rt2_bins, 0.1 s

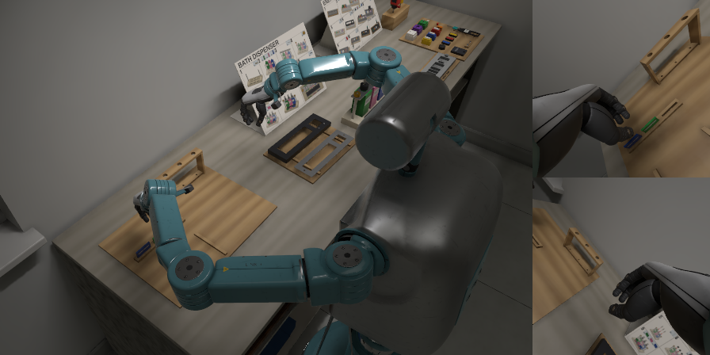R 615 -167 242, 0 0 -100, 98 20 0, 14, tips 15 32 125, 24 62 126, 6 61 126. L 656 260 137, -2 1 -100, -100 8 2, 16, tips 15 -32 124, 24 -62 126, 6 -63 125. Base. Camera -83 717 1139, 41 -56 -72, -80 -60 1

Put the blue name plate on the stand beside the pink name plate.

0 128 128 128 128 128 128 217 128 128 128 128 128 128 128 128 128 132 124 114 129 128 131 213 128 128 128 128 128 128 128 128 128 128 128 128
